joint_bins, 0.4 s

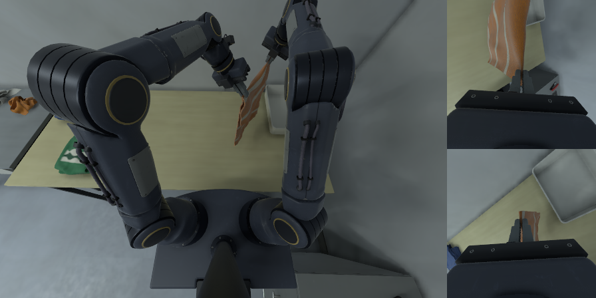R joints -33 45 -53 57 24 61 19, 677 -199 428, 46 6 -88, -44 -85 -29, 4. L joints -49 35 -32 78 33 70 -13, 471 -76 427, -2 -55 -83, -40 -76 52, 4. Torso joints 578. Base. Head 0 62. Camera 38 -1 813, 47 0 -88, 0 -100 0

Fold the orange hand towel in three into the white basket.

145 123 144 116 135 136 96 9 109 127 122 135 141 106 160 9 128 128 128 128 128 128
